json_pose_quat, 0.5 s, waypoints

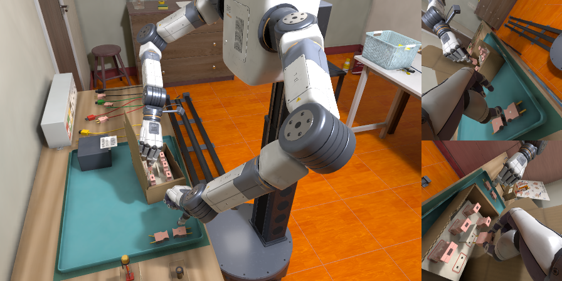R 439 15 95, 37 3 -93, 2 100 4, 8, tips 16 30 124, 16 61 125, 6 46 63, -10 42 56, -22 42 51. L 402 251 66, 29 -18 -94, 13 98 -14, 23, tips 15 -21 124, 15 -73 125, 6 -44 74, -10 -40 66, -21 -39 59. Base. Camera 540 865 792, -29 -75 -59, -94 35 1
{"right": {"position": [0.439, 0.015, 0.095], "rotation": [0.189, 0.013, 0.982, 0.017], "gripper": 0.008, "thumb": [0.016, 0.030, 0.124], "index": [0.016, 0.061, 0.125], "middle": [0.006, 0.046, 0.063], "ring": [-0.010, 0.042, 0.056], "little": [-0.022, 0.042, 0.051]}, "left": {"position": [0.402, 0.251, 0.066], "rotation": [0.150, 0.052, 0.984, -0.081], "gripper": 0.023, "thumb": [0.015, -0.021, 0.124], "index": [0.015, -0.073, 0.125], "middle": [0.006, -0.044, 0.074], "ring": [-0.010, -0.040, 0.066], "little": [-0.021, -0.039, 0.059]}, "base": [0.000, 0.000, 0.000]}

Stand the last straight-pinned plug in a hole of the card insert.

{"right": {"position": [0.439, 0.016, 0.082], "rotation": [0.202, 0.005, 0.979, 0.018], "gripper": 0.000, "thumb": [0.016, 0.045, 0.120], "index": [0.018, 0.044, 0.119], "ring": [-0.010, 0.043, 0.056], "little": [-0.021, 0.041, 0.051]}, "left": {"position": [0.401, 0.250, 0.054], "rotation": [0.150, 0.056, 0.984, -0.082], "gripper": 0.022, "thumb": [0.015, -0.021, 0.125], "index": [0.015, -0.073, 0.126], "middle": [0.006, -0.043, 0.075], "ring": [-0.010, -0.040, 0.067]}}
